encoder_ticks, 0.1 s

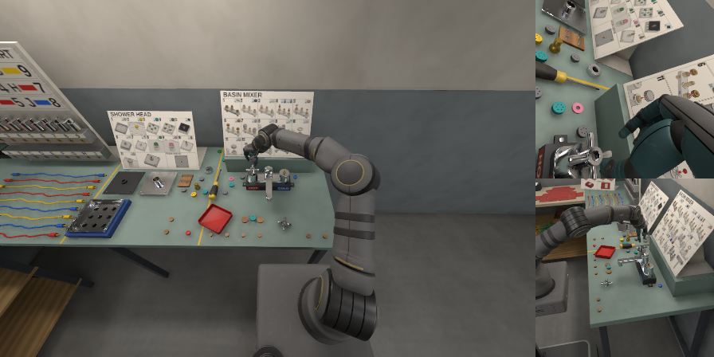R joints 18 54 59 78 -47 38 -3, 585 230 967, 1 -3 -100, 70 71 -2, 19, tips 13 17 104, 12 61 106, 5 37 62. Torso joints 559. Base. Head 0 50. Camera 17 159 1527, 64 0 -77, 0 -100 0
2252,2661,2725,2934,1518,2480,2018,19,13,17,104,12,61,106,5,37,62,559,0,0,2048,2047,2617

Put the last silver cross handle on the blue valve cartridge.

2256,2650,2721,2947,1519,2472,2036,20,13,16,104,12,62,106,5,37,62,559,0,0,2048,2047,2617
